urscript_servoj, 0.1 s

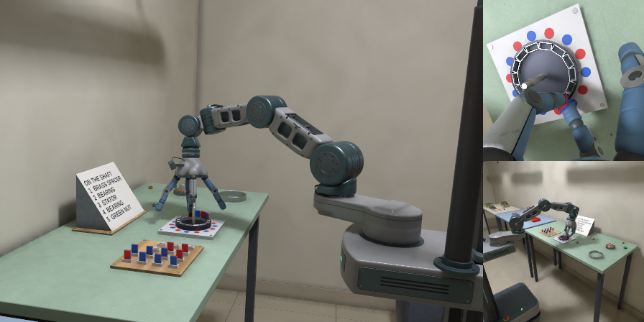R joints 27 -2 55 56 -32 76 68, 659 -202 57, -10 18 -98, 45 -87 -21, 1, tips 0 -10 158, 103 0 153, 0 10 158, -105 0 153. Torso joints 568. Base. Camera 186 1176 456, 22 -96 -16, -97 -23 5
servoj([0.4705, -0.0398, 0.9674, 0.9769, -0.5573, 1.3280, 1.1899])
rq_move(253)
set_thumb([0.000, -0.010, 0.158])
set_index([0.103, 0.000, 0.153])
set_middle([0.000, 0.010, 0.158])
set_ring([-0.105, 0.000, 0.153])
set_torso([0.568])
set_base([0.000, 0.000, 0.0000])

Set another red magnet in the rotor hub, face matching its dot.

servoj([0.4361, 0.0224, 1.0048, 0.9309, -0.6515, 1.3414, 1.2543])
rq_move(255)
set_thumb([0.000, -0.004, 0.155])
set_index([0.102, 0.000, 0.153])
set_middle([0.000, 0.000, 0.153])
set_ring([-0.104, 0.000, 0.153])
set_base([0.000, 0.000, -0.0001])
